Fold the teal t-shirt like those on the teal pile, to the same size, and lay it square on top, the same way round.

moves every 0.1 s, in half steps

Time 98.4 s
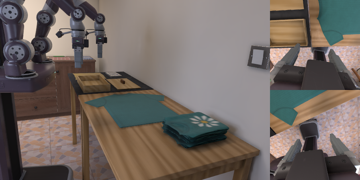C517 R436545494501600500516500401094e380450478 L446545585501600500516500401094e386455575

R498498499 L498498499
B501497502
B505488506
B511477512
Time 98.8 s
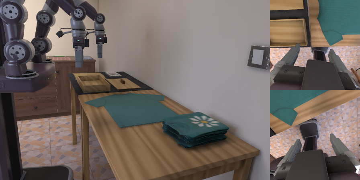C517 R437545494501600500517500401094e381450476 L446545585501600500517499401094e387455573

B516467517
B520458522
B524451525
R500500500 B527446528
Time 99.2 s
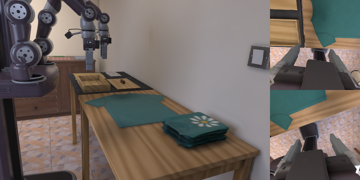C517 R453545480501600500524500403094e396450462 L455545572501600500524500403094e395455559

B527444530
B527445529
B526447528
B523452525
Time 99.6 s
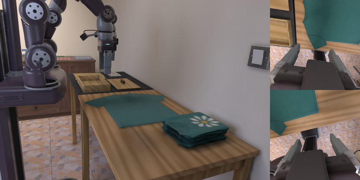C517 R472545468500600500533500406094e417450445 L467545560501600500533500406094e408455541

B520459522
B516467517
B510478511
B505489506
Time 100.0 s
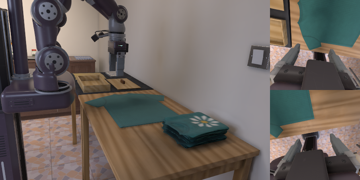C517 R483545462500600501537500407094e430450435 L474545553500600500537500407094e416455531

hold
hold
hold
hold
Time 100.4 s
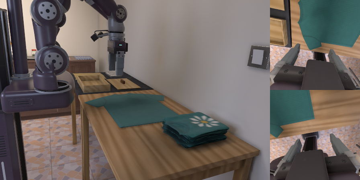C517 R482545463501600500537500407094e431450435 L473545554501600500537500407094e416455530

R504512502500500500497 L487510490500496500497
R504524506500500500492 L469522485500492500492
R502530510 L461530486500490500500
R503534512500500500495 L457536484500488500495
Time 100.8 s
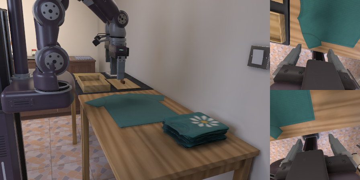C517 R484551464500600500537500407081e435451437 L467551551501600500543500410081e414454529

R506542511 L454540481500486500500
R506546511501500498493 L453544478500486500493
R506550511 L453548478499484502500
R506552511500500500494 L452552480499484502494
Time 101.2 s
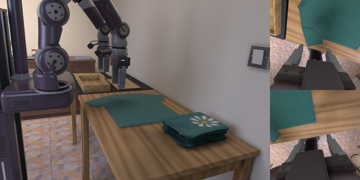C517 R485562467500600500537500407068e444453442 L457562547500600500553500415068e412454528

R506556511 L454556481500484500500
R506560511501498498494 L456556481500482500494
R504560510 L459558483500482500500
R503560508503500499493 L462560482500484500493
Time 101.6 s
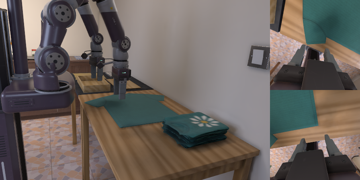C517 R487574469500600499538499407062e454458450 L449574543500600500563500422062e415456530

R503560508 L466560483500484500500
R504560506500500500495 L471560488500484500495
R502558505 L474558489500484500500
R500558504501500498495 L476554490500484500495
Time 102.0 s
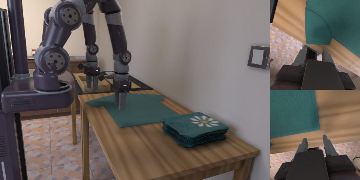C517 R488587471499600499538500407050e465467456 L442588540500600500572500431050e425463533

R500552504 L481550490500486500500
R499548502501500498497 L484546491500488500497
R499542502 L488542493500490500500
R497534501 L491534496501492498500
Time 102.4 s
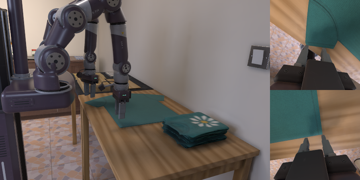C517 R488600472500600500538500407042e472475462 L439600538499600500579500439042e435472537

R498518499 L494518498501494498500
L496504498
hold
hold
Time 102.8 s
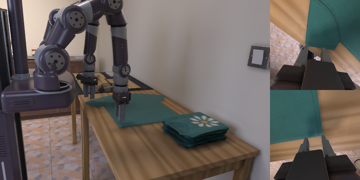C517 R488601472500600500538500407042e473477463 L438601538500600500580500440042e437474538

hold
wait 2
L498496499
hold
hold
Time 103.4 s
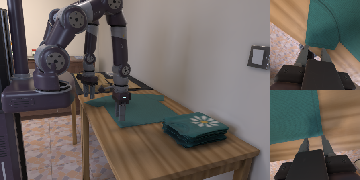C517 R488601472500600500538500407042e473477463 L438601538500600500580500440042e436474537

R498498499
hold
R498502499 L500502500
R500508500 L500508500
R500514500 L501514498
R499518502 L501520498
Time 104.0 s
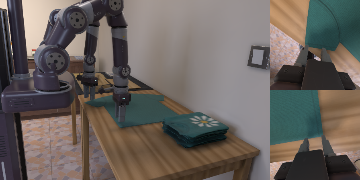C517 R488603472500600500538500407042e475479463 L439603538500600500580500440042e438476538

R499520502 L500522500
R499520502 L500520500
R499520502 L500518500
R499516502 L498516499
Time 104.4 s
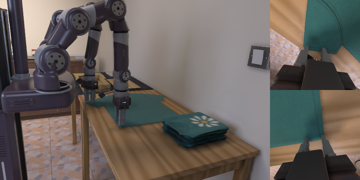C517 R488608473500600500538500407042e477483465 L439608538500600500580500440042e442481540

R498510499 L500510500
R498504499
hold
hold
hold
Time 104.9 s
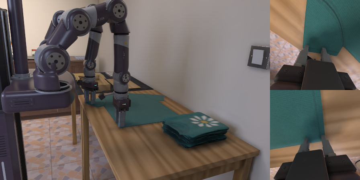C517 R488610473500600500538500407042e478484466 L439609539500600500580500440042e443482540

R499500502 L499502497
R499502502 L499504497
R499504502 L500504500
R498504504 L500504500
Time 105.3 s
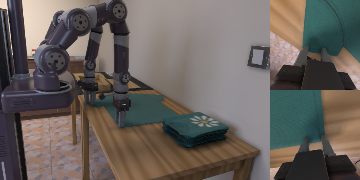C517 R488610473500600500538500407042e478485466 L439610538500600500580500440042e444483540

hold
hold
R498504499
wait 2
L500502500
R498504499500500500492 L500504500500500500492
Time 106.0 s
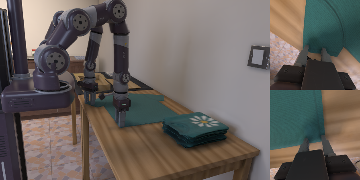C517 R488610474501600500538500407037e478485467 L439611538500600500580500440042e444484540

R497504501
R497504503499498502496 L501504498500500500495
R497504503 L502504496
R497504503500500500494 L502504496500500500494
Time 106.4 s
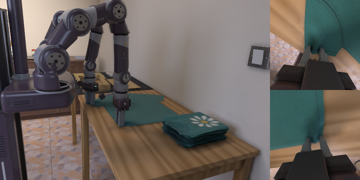C517 R488610474500600500538500408030e478485467 L439611538500600500580500440030e444484540

R497504503 L503504497
R495504502500500500495 L503504497500500500495
R494504504
R496504505499500502494 L501504498500502500495
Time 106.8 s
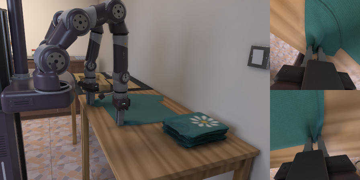C517 R488610475501600500538500408014e477485468 L440611538500600500580500440015e444484539

R497504503 L503504497
R497504503502500501496 L503504497500500500495
R497504503 L503504497
R495504502500500500496 L502504496500500500497
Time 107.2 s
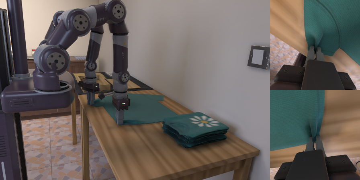C517 R488610476500600500538500407004e477485468 L441611537500600500580500440005e445484539

R495504502 L502504496
R497504503 L502504496
R496504505
L503504497
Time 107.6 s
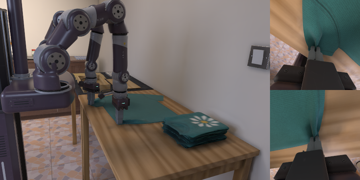C517 R487610477501600500538500407004e476485469 L441611537500600500580500440005e445484538

hold
R496504500
hold
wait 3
Re503504503 Le484504496
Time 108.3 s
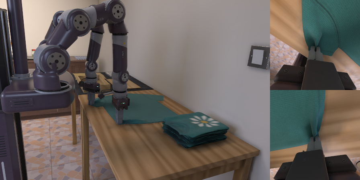C517 R487610477501600500538500407004e476485469 L442611536500600500580500440005e445484538

hold
hold
L500504500
R498502499499500502500 L499498502
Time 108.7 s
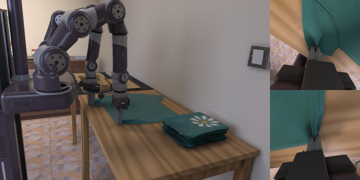C517 R487610477501600500538500407004e476485469 L442611536500600500580500440005e443484537

R498496499498500504500 L499486502499504502500
R500490500498500506500 L502474501497510501500
R501486503498500506500 L506464502497512501495
R503482503500500506500 L508460506497512503500
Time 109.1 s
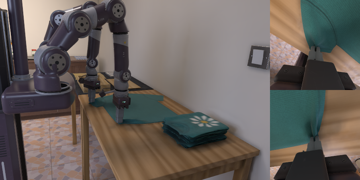C517 R487608477497600498538500407004e476484469 L442605537499600498576500435003e440478537

R505480504500500506500 L516458509496514505500
R509482504497500507500 L521458511496514505500e489464500
R511484505497500507500 L525460513496516505500e377498463
R509482504497500507500 L533450520496520505500
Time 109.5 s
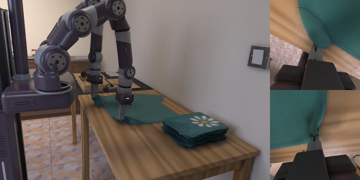C517 R489604479492600497538500407004e476481467 L446599538498600496571498430003e441472539

R511482505497500507500 L538440529495526511500e373502462
R512484507496500509500 L536432537499528519500e383504459
R514486508496500509500 L543426547503530523500
R515486506497500507500e506504500 L559420551505530524500e408514457
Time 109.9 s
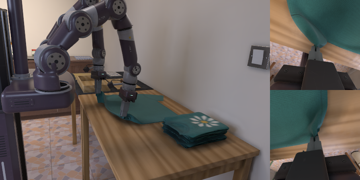C517 R492601480485599494538500407004e478481467 L453590541499599487559490420003e437466540

R517486507497500507500e503508497 L549446543511522524500e430540455
R513488505496500509500e503512497 L556458528509520519500e442556452
R515486506497500507500 L574446529507528520500e453558456
R515490506497500507500 L596438540506534522500e466564462
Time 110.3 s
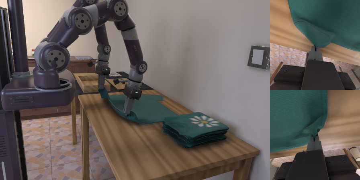C517 R495598482480598492538500407004e479482467 L454588544495599488555493417003e436465541

R517494507497500507500 L617436552505542524500e483572469
R518496508497500507500 L635434561504550528500e498582473
R515498506497500507500 L653436569503556529500e517590481
R513500505500500506500 L670440576502562531500
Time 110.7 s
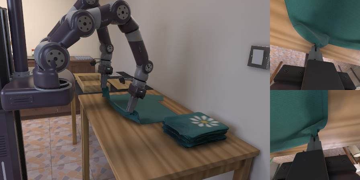C517 R499597483473596489538500407004e482485468 L466583547494598483554489417003e439467543

R517504507500500506500e512520503 L585478560515566530500e528594479
R509504504498500506500e503526499 L525508543525568523500e511586470
R502500501498500504500 L519506543524572525500e516586468
R504500502 L508502542528574527500
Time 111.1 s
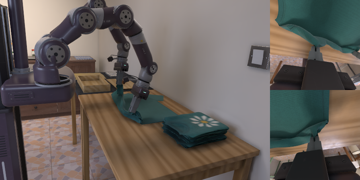C517 R502598485469594487538500407004e484489469 L480582551492597477552484416003e446472546

Re506508502 L502502542528574527500e511568463
R503502499500500500500 Le500564459
R499500497 L488498534e492564453
Le492562453
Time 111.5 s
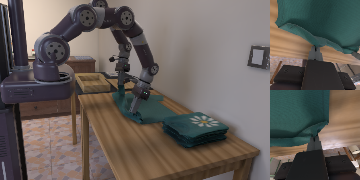C517 R503598485468594487538500407004e485490469 L482583552492597476552484416003e448472547

Le493562454
Le493564454
Le493564454
Le523528466
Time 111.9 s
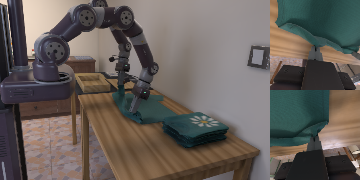C517 R503598485468594487538500407004e485490469 L482583552492597476552484416003e448472547

Le523528466
L498500499498502499500
R498500499 L501502503496504498500
R500502500 L503504508494506498500
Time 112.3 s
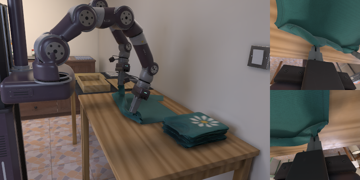C517 R503598485468594487538500407004e485490469 L483583553492596475551482416003e449473548

R502502501 L506508511492510499500
R500502500 L507510514490512498500
R500502500 L505508513491510496500
R500502500 L504508510491510496500
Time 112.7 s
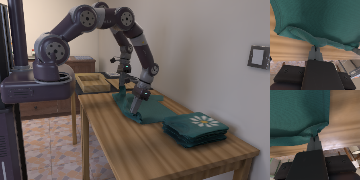C517 R503599485468594487538500407004e485491469 L484585556491595469544476414003e450477552

R501502498 L505506509492510499500
L504504506494506498500
L501502503
hold
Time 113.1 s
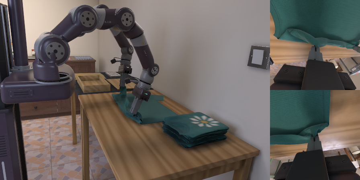C517 R504599485468594487538500407004e485491469 L485587557491593465540472413003e451480555

hold
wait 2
R498500499
R496500498 L496498498 B501500500
R493498497 L493498497 B503500500
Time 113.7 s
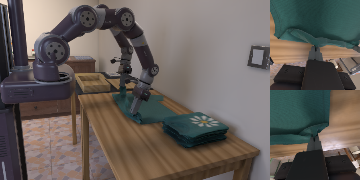C517 R503599485468594487538500407004e485491469 L485587557491593466540472413003e451480555

R489498495 L489498495 B505500500
R487498495 L487498495499502502500 B506500500
R483498493 L483498493 B508500500
R482498492 L481498490 B510500500
